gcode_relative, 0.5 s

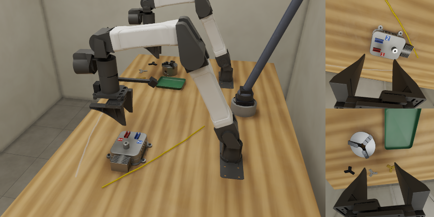R 397 -295 120, -1 4 -100, -4 100 4, 75. L 397 295 124, -3 -1 -100, 1 100 -1, 75. Camera 156 1041 605, 14 -85 -51, -99 -16 -1

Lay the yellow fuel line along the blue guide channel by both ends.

T1 G91 G1 X-10.1 Y20.3 Z-3.7 A0.1 B-0.3 C1.0 S36.0
T2 G91 G1 X0.8 Y8.6 Z0.9 A0.0 B-0.2 C1.0 S36.0
